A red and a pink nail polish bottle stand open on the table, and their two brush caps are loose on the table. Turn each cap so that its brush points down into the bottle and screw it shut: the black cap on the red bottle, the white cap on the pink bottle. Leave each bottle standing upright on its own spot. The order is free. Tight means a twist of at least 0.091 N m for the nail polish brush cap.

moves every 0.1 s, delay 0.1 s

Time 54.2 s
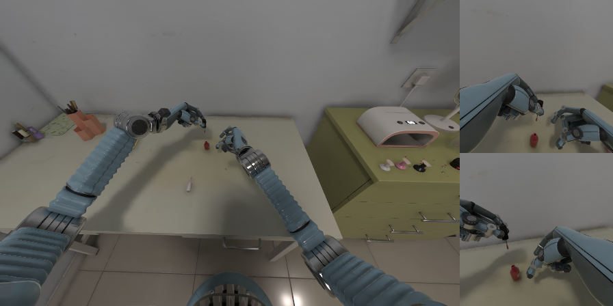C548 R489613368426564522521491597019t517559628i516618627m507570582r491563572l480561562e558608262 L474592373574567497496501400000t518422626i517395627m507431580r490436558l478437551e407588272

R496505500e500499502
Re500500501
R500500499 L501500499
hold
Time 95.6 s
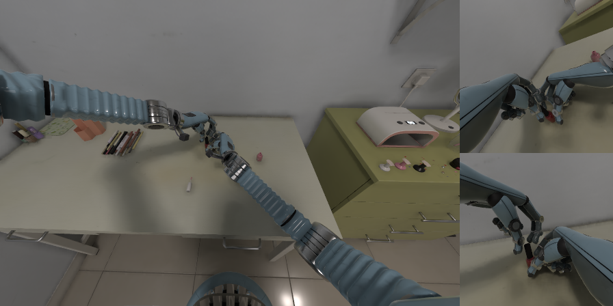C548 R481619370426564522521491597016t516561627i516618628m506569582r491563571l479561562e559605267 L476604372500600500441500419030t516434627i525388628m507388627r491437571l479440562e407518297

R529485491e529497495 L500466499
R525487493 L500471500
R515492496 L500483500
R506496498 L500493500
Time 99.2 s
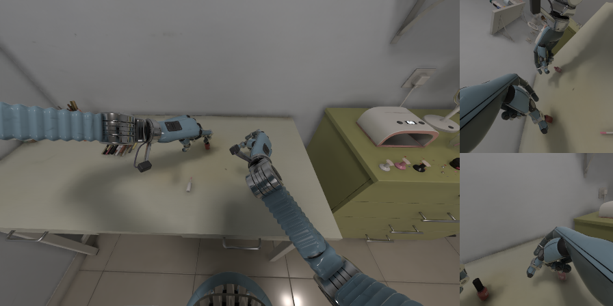C548 R519601352444564553563492577017t517560627i516618628m507569583r491563571l480561563e564612246 L471597345492593537409509459031t517454628i517381627m507431582r491437571l480440563e386521274

R538518479500515499500e501506467 L494519463510516505500t500488499
R534521482500515500500e497505471 L494520464510516505500t499496500i499501500
R526521487500515500500e490504478 L494522466510515505500i500504500m500501498r500500498l501500498
R517520492500513500500e487503486 L494522470510515505500t499495499i500501500m500501500r500500501l501500500
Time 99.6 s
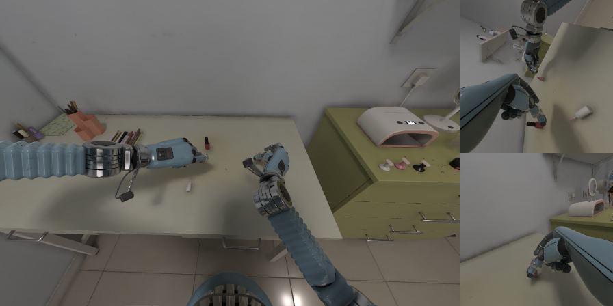C548 R535609344457564563578492562017t517560627i516618628m507569583r491563571l480561563e563614234 L468604330496585553402506483019t517443628i516384627m507430582r491437571l480440563e380529263

R509516497500508499500e492502493 L495521475510515505500t499495499r500500501
R504511500e498501498 L497518482508512504500l500500501
R501505501 L499513489504507502500t499500500i500501500
L500508493501502501500t499499500i500503500m500501497r500500497l500500498
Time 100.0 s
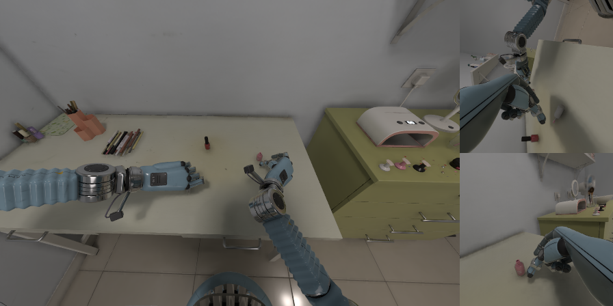C548 R538614343463564567584491554017t517560627i516618628m507569583r491563571l480561563e561615232 L467612321502577564400501503014t517439627i516385627m507430582r491437572l479440563e378535258

Lt499498500i499500500m500501500r500499500l501500500
Li500499500
Lr500500501
hold
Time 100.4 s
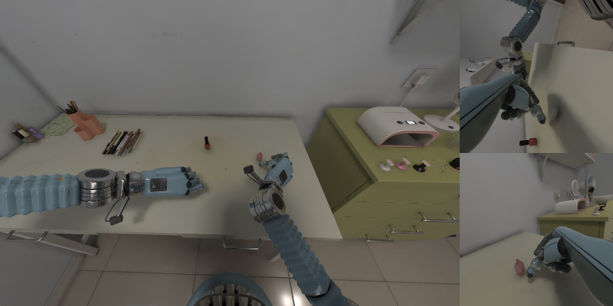C548 R538615344463564567584491554017t517560627i516618628m507569583r491563571l480561563e561615232 L467614319502576564400500503014t517438627i516386627m507430582r491437572l480440563e378536258

hold
R496504507 L496507500
R491508515e500498517 L493514500
R489510519e504497523 L494517500
R491510518e501497520 L496515500
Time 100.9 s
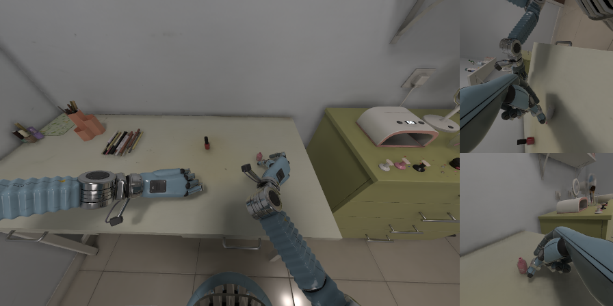C548 R536617348463564568584491554017t517560627i516618628m507569583r491563571l480561563e561614238 L465618320502576564400500503014t517438627i516386627m507430582r491437571l480440563e378540257

R493508513e497499513 L498512500
R494504508 L499508500
R498502504
hold
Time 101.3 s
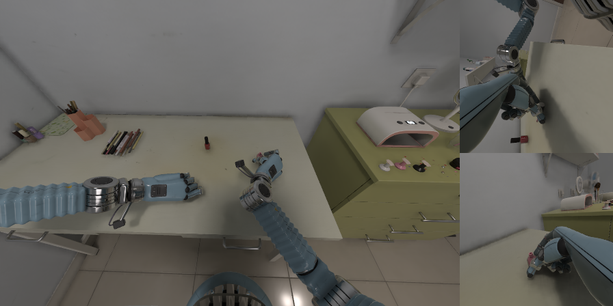C548 R533620353463564567584491554017t517560627i516618628m507569583r491563571l480561563e560614242 L464622320502577564400500503014t517438627i516386627m507430582r491437571l480440563e378543256

hold
hold
Rt499505499i500495500 Lt499496499i500505500
hold
Rt499505499i500495500 Lt499496499i500505500
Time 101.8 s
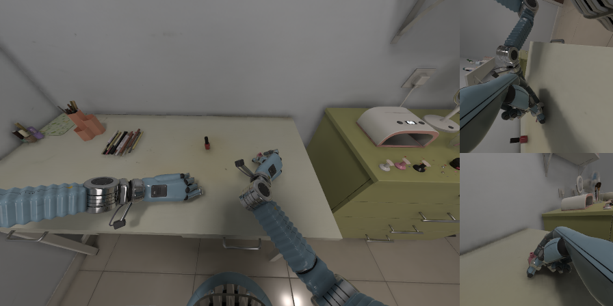C548 R533620353463564567584491554013t517562627i516616628m507569583r491563571l480561563e560614242 L464622320502576564400500503011t517437627i516388627m507430582r491437571l480440563e378543256

Rt499505499i500495500 Lt499495500i500505500
Rt499505501i500495500 Lt499495502i500505500
Rt499505499i500495500 Lt499495501i500505500
Rt499505499i500495500 Lt499494499i500505500
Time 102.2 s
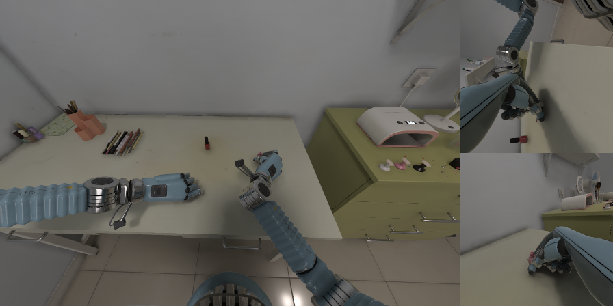C548 R533620353463564567584491554005t517569627i516610628m507569583r491563571l480561563e560614242 L464622320502576564400500503001t517430628i516393627m507431582r491437571l480440563e378543256

Rt499504500i500499500 Li500505500
Rt499504500i500496499m500499498r499500499l500500499
Rt499508499i501491498m500499496r499499496l501500496 Li500505500
Rt499509498i502486497 Lt498496500i500501500
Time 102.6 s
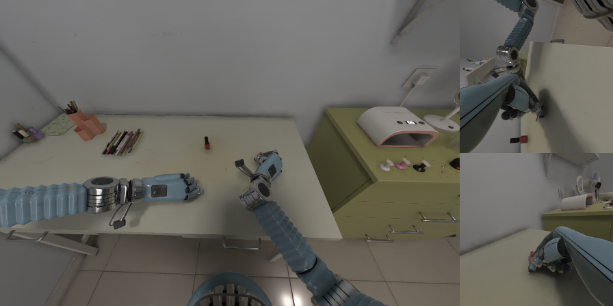C548 R533620353463564567584491554002t517571627i516609628m507569582r490563571l479561562e560614242 L464622320502576564400500503000t518425627i517396628m507432582r491437571l480440563e378543256

Rm500499496r500500496l501500496 Lt498495499i500505499m501499498r499500499l500500499
Rt499509498r500500496l501500497 Lt499491497i502509497m501500496r500501496l501500497
Ri502487497m501499496r500500496l501500497 Lt499493497i501508498l501500496
Rm501499496r500500496l500500497 L500499500t498496498i501507499m500501496r500500496l501500496
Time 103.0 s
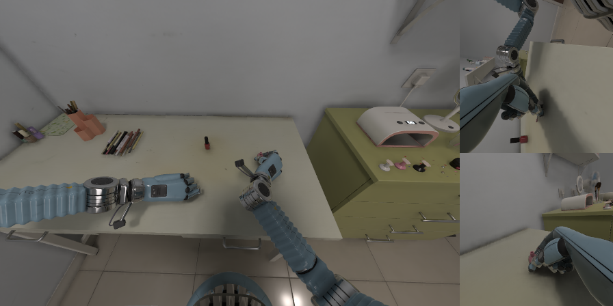C548 R533620353463564567584491554000t518572628i516608627m506567581r491562566l479561557e560614242 L464622320502576564400500503000t518423627i517396627m507432581r491438569l480440561e378543256

Rm501499496r500500496l500500497 L501492501r500500496l501500496
L502483503499500500500r499500496
R500500500m501499496r500501497l501501497 L505476507493499499500m501501496r499500496l501500497
L507472510488497497500t499495498i501507498r499500496l500500497
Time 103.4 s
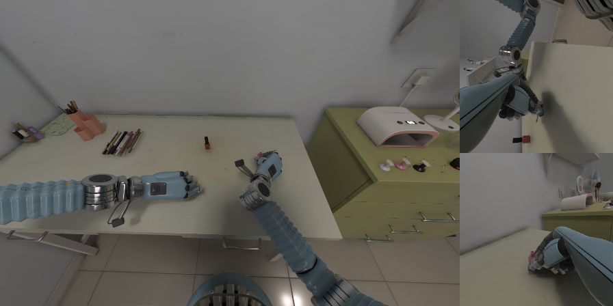C548 R533620353463564567584491554000t518572628i516608627m506565581r491562562l479561554e560614242 L464618321502578563400500503000t518423626i517396627m506432581r491438565l480440556e378536260

R500501500 L510470512485496496500t499494498i501508498r500500496l500500497e509468521
Rm501499496r499501498l500501498 L513471513484496496500t498493498i501509498l500499497
R500501500 L517472516484496497500r500499498
L523471518483495496500t498492497i501510498r499498498l500499498
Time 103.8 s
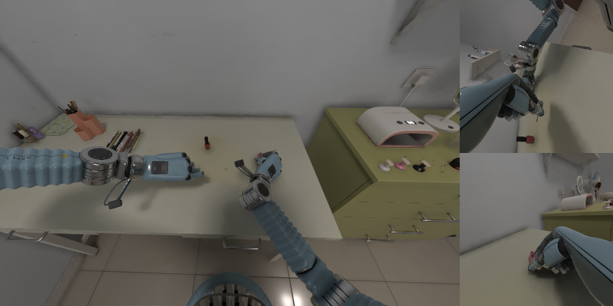C548 R533620353464564567584491554000t518572628i516608627m506565581r491563559l479563551e560614242 L469606325504590544400506497000t518423627i517397627m507432581r491438560l479439552e384522270

Rt499510497r499502499 L527472520483495496500l500499498
L530476521482495496500m501501496
L532480521482495496500r500498499
L533483521482495496500
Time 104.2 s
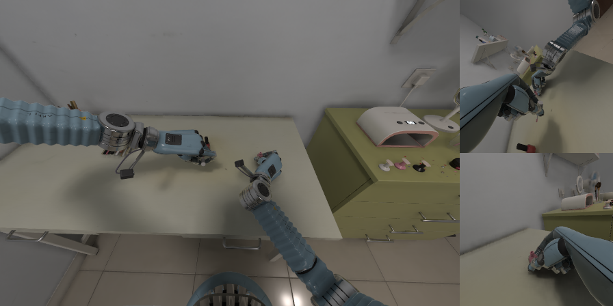C548 R533621354464564568584491554000t518572628i516607627m506564581r490564558l478563551e559614242 L482595333507598519401509487000t518423626i517397627m507432581r490437559l478437551e395513284

L534486521483495496500t498491497i502511497
L536489522483495496500t498490496i502512497
L537492521483495496500i502513497
L536495521483495495500
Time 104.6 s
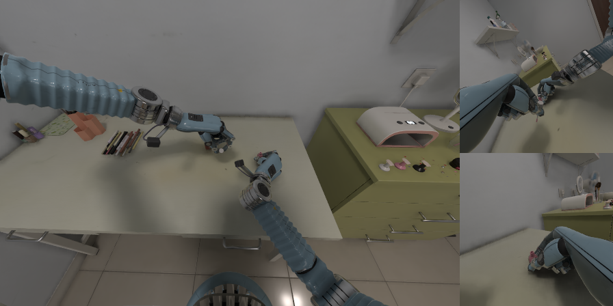C548 R533621353464564567584491554000t518572628i516607627m506564581r490564558l478563551e559614242 L497590341512599493403510478000t518423626i517397627m507432581r491436558l478437550e410511297

L536498521483495495500
L536501521482495496500
L537504520482495496500
L536507520483494496500
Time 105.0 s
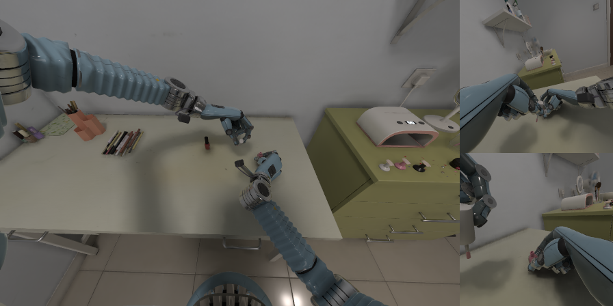C548 R533620353464564567584491554000t518572628i516607627m506564581r490564558l478563551e559614242 L513589348519592467405508469000t518422626i517397627m507432581r491436558l478437550e427517308

L534511519483494495500
L531515517483494495500
L525519514483494496500
L517520510483494496500
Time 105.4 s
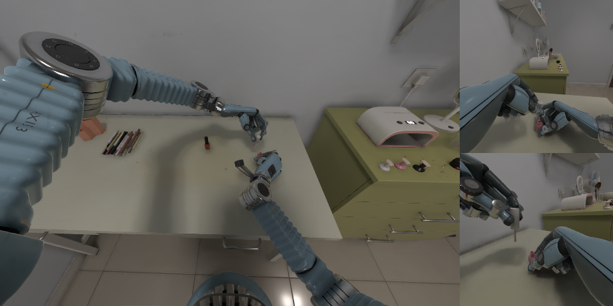C548 R533620353464564567584491554000t518572628i516607627m506564581r490564558l478563551e559614242 L528593355527579445408504460000t518422626i517397627m507432581r491435558l478437550e444530314

L509519506485495496500
L504513503492497498500
L501507501
L500503500
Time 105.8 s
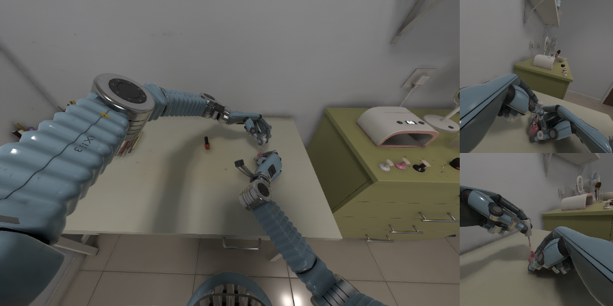C548 R533620353463564567584491554000t518572628i516607627m506564581r490564558l478563551e559614242 L532599357533567434411500455000t518422626i517397627m507432581r491435558l478437550e450539314

hold
hold
hold
hold
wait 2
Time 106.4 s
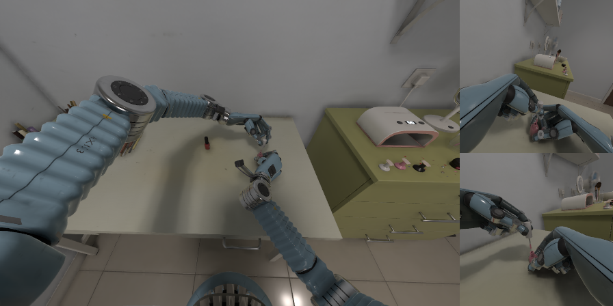C548 R533621354463564567584491554000t518572628i516607627m506564581r490564558l478563551e559614242 L532600357533567434411500455000t518422626i517397627m507432581r491435558l478437550e450539314

L498502500501500497500
L497504500503500494500
L497504499504500493500
L498504499503500494500
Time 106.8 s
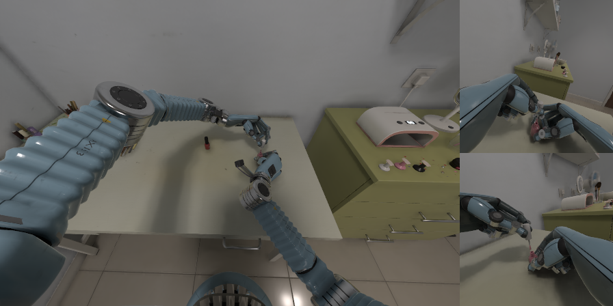C548 R533621353463564567584491554000t518572628i516607627m506564581r490564558l478563551e560614242 L532601357538567437411508455000t518422626i517397627m507432581r491435558l478437550e448543313

L499504499501500496500
L500505499
L501505499
L500505500
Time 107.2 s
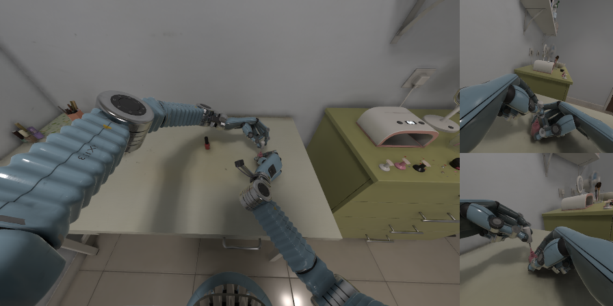C548 R533621353463564567584491554000t518572628i516607627m506564581r490564558l478563551e559614242 L532603357540566437411511455000t518422626i517397627m507432581r491435558l478437550e448546313

hold
L500501500
hold
Rt498511497i502488498
hold
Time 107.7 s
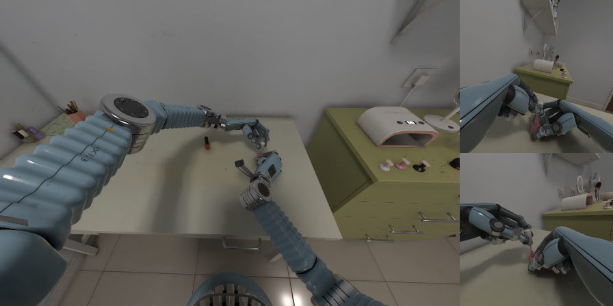C548 R533620354463564567584491554000t518572628i516608627m506565581r490564558l478563551e560614242 L532604357540566437411511455000t518422626i517397627m507432581r491435558l478437550e448547313

hold
Rt498516495i503482497 L500503500t498486494i503518494l501500500
Rt498517494i503480496 L500506500t499484494i504520494
Rt499518493i503479495 L500510500t499484493i504521493
Rm501499495 L500511500
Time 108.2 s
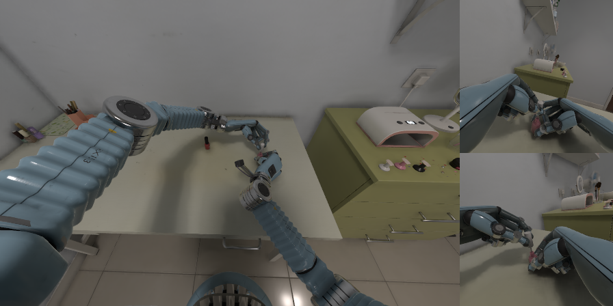C548 R533620353463564567584491554000t518572628i517608627m506565580r490564558l478563551e559614242 L531607357540566437411511455000t518422626i518397627m507432581r491435558l478437551e449549313

L500511499i503520494
L500508500501500500500
L500506500
L500504500
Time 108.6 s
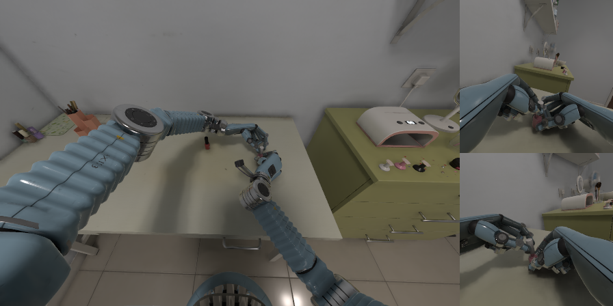C548 R533621353463564567584491554000t518573628i516608627m506565580r490564558l478563551e559614242 L531611357540567437411511455000t519422626i518397627m507432581r491435558l478437551e451553312

L500502500
hold
hold
Lt497491497i502517497
Lt497500500i501501502m500497506
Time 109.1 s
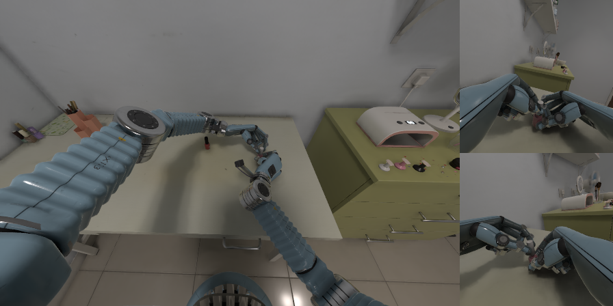C548 R533621354463564567584491554000t518573628i516607627m506565580r490564558l478563551e559614242 L532611357540567438411511455000t518422626i517397627m507432581r491435558l478437551e451553312

Lt498517504i501479505m498478534r499500502l501500502
Lt498544502i502460503m498438548r500501505l501501505
Lt498550499i504460500m499428539r500500508l502502509
Li506479497m502437512r500501506l501501505
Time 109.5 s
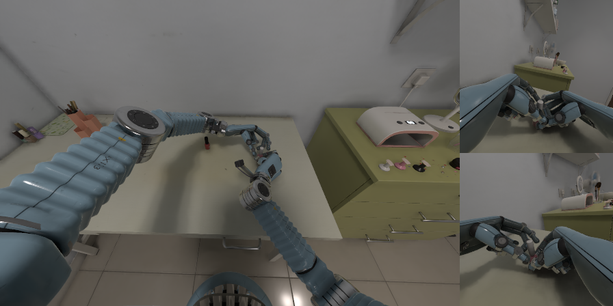C548 R533621353463564567584491554000t518573628i516608627m506565580r490564558l478563551e559614242 L531611357540567438411511455074t516460630i520361632m504379629r491436563l479439556e451553312

Lt500515497i506484495
Lt500506499m501485498r500500503l500500502
Lt500504499
Lr500500503
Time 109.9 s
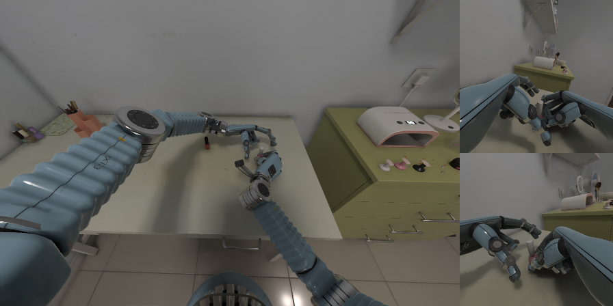C548 R533621353463564567584491554000t518573628i516608627m506565580r490564558l478563551e559614242 L531611357540567438411511455108t516476627i525346627m507346628r491436568l479439560e451553312

Lm500499500r500500503l501500502
hold
Lr500500502l501500502
hold
Lt500501500
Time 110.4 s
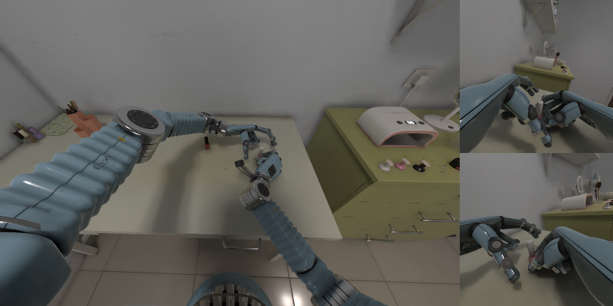C548 R533621353463564567584491554000t518573628i516608627m506565580r490564558l478563551e559614242 L531611357540567438411511455108t516477626i525345627m506345628r491437571l479440562e451553312

Lt500497500i500504500m500503500
L501498499504498504500t500491502i500512500m500512500
L501496498509496508500t500490501i500512500
L500494497511495510500t500490500i500512500m500512500
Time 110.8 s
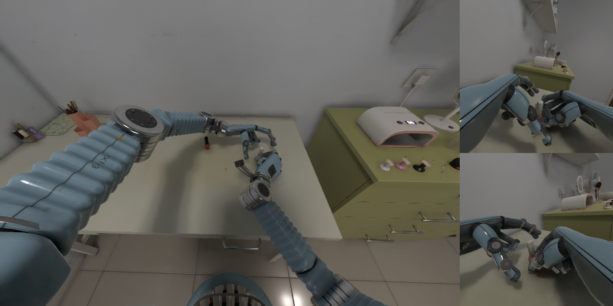C548 R533620353463564567584491554000t518573628i516608627m506565580r490564558l478563551e559614242 L532611357539571441412510454103t516472627i525354627m506353628r491437571l479440563e446547313

L501493498512495511500t500487500i500512500m500512500
L501492498512495511500i500512500m500512500
L501491497512495511500t500492499i500512500m500512500
L502491496512494511500t500494499i500512500m500512500
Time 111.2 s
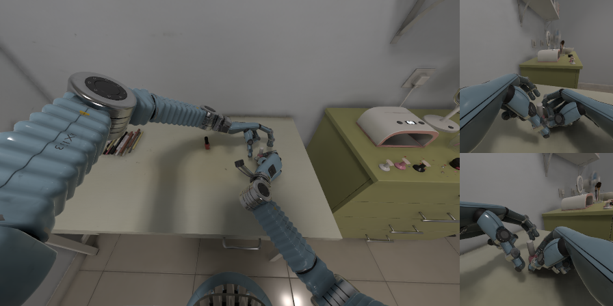C548 R533621354463564567584491554000t518573628i516608627m506565580r490564558l478563551e559614242 L532609357530586458415505448075t516460628i525369627m506368627r491437571l479440563e440532313

L503491497512494510500t500494500i500512500m500512500
L503492497511495510500t500489500i500512500m500512500
L503493496511495511500t500489500i500511500m500512500
L504494496512495511500t500489499i500505500m500505500
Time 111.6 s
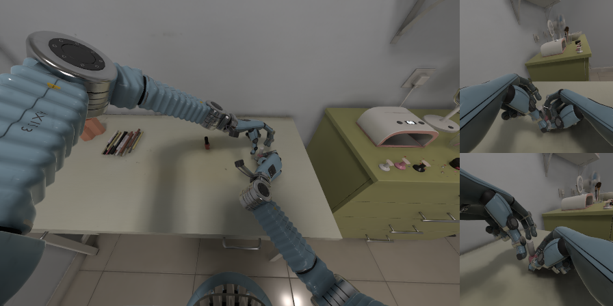C548 R533621354464564568584491554000t518573628i516608627m506565580r490564558l478563551e560614242 L532606356519595476419502441050t516450628i525384627m506383627r491437571l479440563e442519312

L504495496512495511500t500489499i500503500m500504500
L503496496511495511500t500489499
L503497496511494511500t500499500i500502500
L503499498507479508500t500496500i500505500m500505499r500500498l501500498e541476493
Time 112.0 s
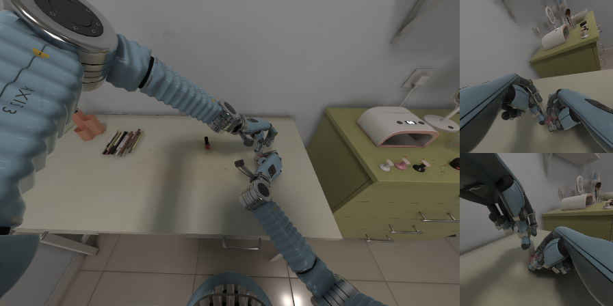C548 R533621354464564568584491554000t518573628i516608627m506565580r490564558l478563551e559614242 L533604355505600495424500435032t516437627i525389627m506388628r491437571l479440563e451508310

L502500500502460504500t500499500i501500500m501500500r499500500l501500500
L500500501500449502500t500492499i500503499m500503499r500500498l501500499e566486486
L499500501500446501500t500500499i500498500m500498500r500500501l500500501
L501500500501447501500t500499500i499501500m500501500e550521493
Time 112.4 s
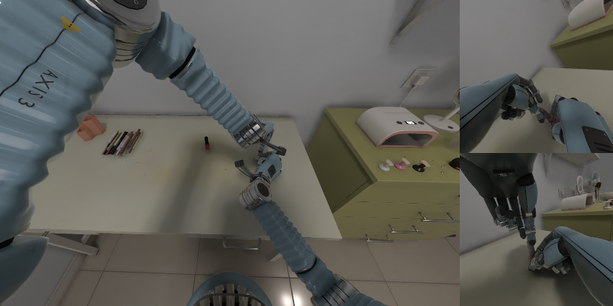C548 R533621354464564568584491554000t518573628i516608627m506565580r490564558l478563551e559614242 L533604356501600500475500403026t516433627i526392627m507391627r491437570l480440562e476503306

L501501498500448501500t500499500i500498501m500498501e538537498
L500509497499464501500t500499500
L501515497499486501500m500499500
L501514499
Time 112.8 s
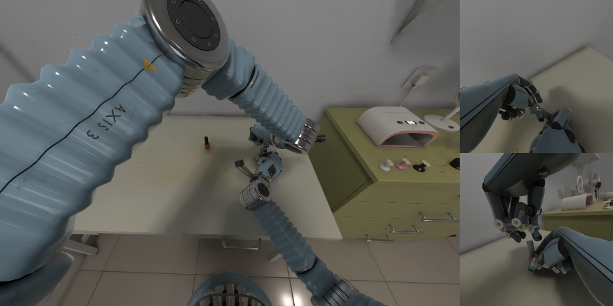C548 R533620353463564567584491554000t518573628i516608627m506565580r490564558l478563551e559614242 L533605355500600500535500406027t516433627i525390628m507389628r491437571l479440563e488515305

L500510500
L501506500
hold
hold
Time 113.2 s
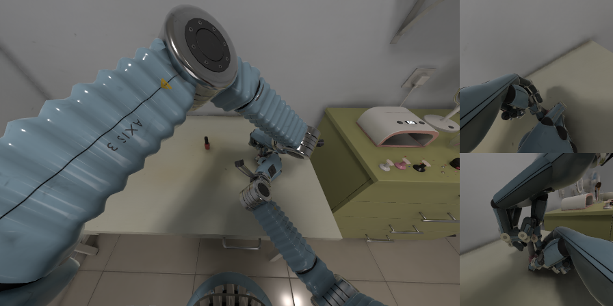C548 R533620353463564567584491554000t518573628i516608627m506565580r490564558l478563551e559614242 L533609355500600500536500407027t516433627i526390628m507389627r491437571l479440563e488518305

hold
Lt500496502i500505500m500505500
Lt500494500
Lt500494499i500505500m500505500
Li500505500m500505500
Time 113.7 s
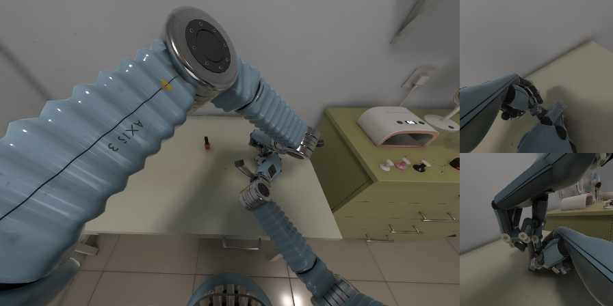C548 R533620353463564567584491554000t518573628i516608627m506565580r490564558l478563551e559614242 L533609355500600500535500406017t516428627i526395628m507394627r491437571l479440563e488518305

Li500505500m500505500
Li500505500m500505500
Lt500502500i500505499m500505500
Lt500504501i500501500m500500499
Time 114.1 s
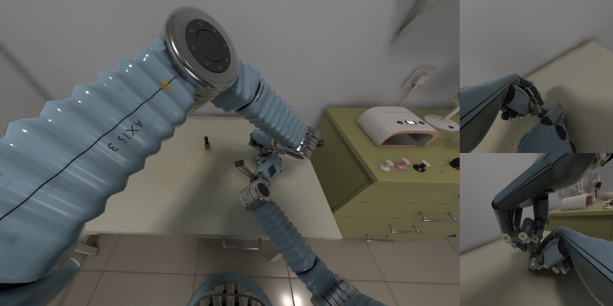C548 R533620353463564567584491554000t518573628i516608627m506565580r490564558l478563551e559614242 L533609355500600500535500406010t516426627i526400628m507400627r491437571l479440563e488518305

Lt500494498i499501499m500501499r500500499l501500499
Lt501488496i499504498m500503498r500501496l501500497
Lt501486495i499506498m500506498l501500496
Lr500500496l501500496
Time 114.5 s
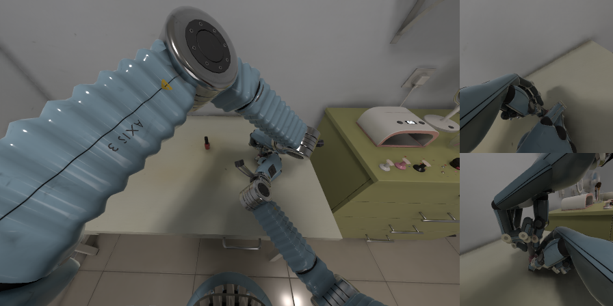C548 R533620353463564567584491554000t518573628i516608627m506565580r490564558l478563551e559614242 L533609355500600500535500407007t516423626i526401627m507399627r491437568l480440560e488518305

L500499500500507500500t501490497r500500496l501500496
L499499501500525500500m499507498r499500496e468490511
L499499501500541499500i498507499r499500496l501500497
L499499500499547499500t501489496i498507498m499508497r499500496l500500497
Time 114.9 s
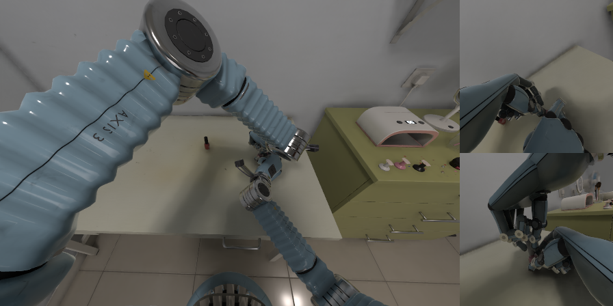C548 R533620354463564568584491554000t518573628i516608627m506565580r490564558l478563551e559614242 L533609356500600501502501400006t516423626i526401627m507400627r491438564l480440556e477514309

L501500499499547499500r500500496l500500497
R500501499 L501500499499547499500l500499497e449496506
L500499499500548499500r500499497
L500499499500548499500
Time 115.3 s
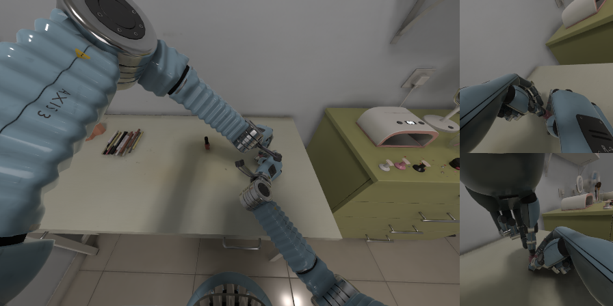C548 R533621353463564567584491554000t518573628i516608628m506565580r490564558l478563551e560614242 L534610355499600500436500423006t516423626i525401627m506400627r491438560l479439552e456513312

L500499500500547499500r499498498l500499498
Rt498517493i504479495m501499496 L500499500500547499500
L499499500499540499500e491528504
L498499500499522499500
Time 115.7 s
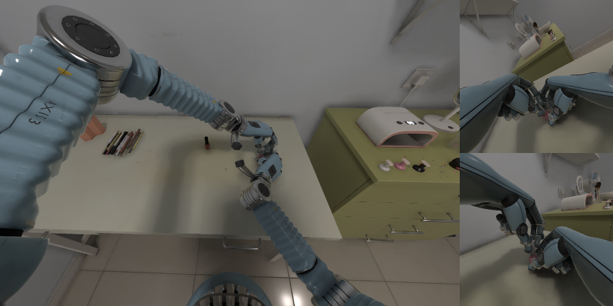C548 R533620353463564567584491554000t518573627i517608628m506564580r490564558l478563551e560614242 L533609355499600500402500479006t516423626i525401627m506400627r490436558l478437551e448521313

hold
hold
hold
hold
hold
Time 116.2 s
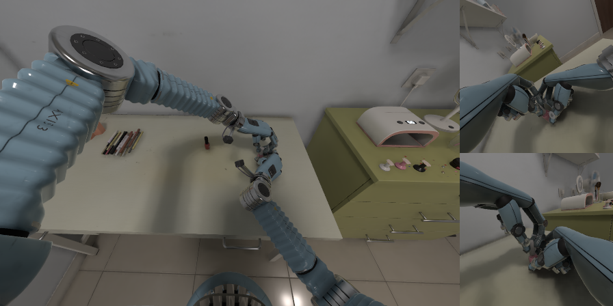C548 R533620353463564567584491554000t518573627i518608628m506564580r490564558l478563551e560614242 L533609355500600500401500485006t516423626i525401627m506400627r490436558l478437551e447523313

L499498500
hold
hold
hold
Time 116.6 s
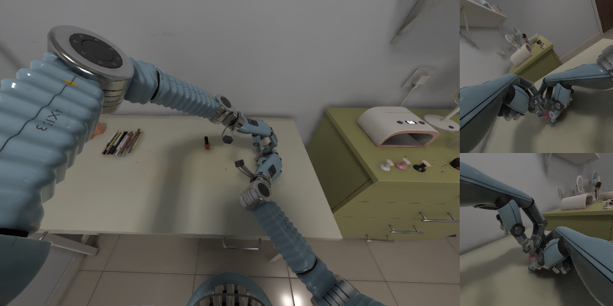C548 R533620353463564567584491554000t518573627i518608628m506564580r490564558l478563551e559614242 L533609355500600500401500484006t516423626i525401627m506400627r490436558l478437551e447523313

Lt500494498i499504499m500505499
L500498500t500499500i500501500m500501500
L500498500500498500500t500502500i500498500m500498500
L500499500500493500500t500504500i500496500m500496500
L501499500500478500500t500505502i500491500m500491500r500500502l500500502
L501499499500462501500t500508499i500491500r500503505
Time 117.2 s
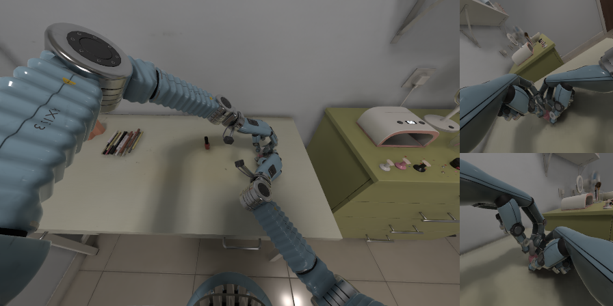C548 R533620353463564567584491554000t517573627i518608628m506564580r490564558l478563551e560614242 L533609355500600500403500475013t516426627i525397628m506397627r490436558l478437551e447520313

L501500499500455501500t500505499i500494500r500501508l501502507
L499501499500454501500r500500506l502503506
L498501500500454501500t499504501r500500504l502501507
L499501500500454501500t500499500m501500500r500500503l501500505e552491493
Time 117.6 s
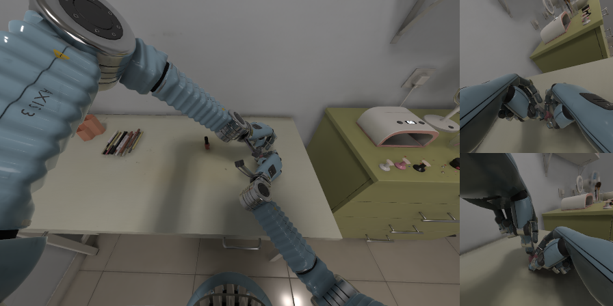C548 R533620353463564567584491554000t517573627i518608628m506564580r490564558l478563551e559614242 L533608355501600500439500421026t516432627i525390628m506391627r490438566l479440558e459510311

L500501499500454501500r500500503l501499503
L500500499501454502500t501497498r500500503l501499502
L500501499500454502500r500500503e542525494
L500501498500457501500r500499502l501500501
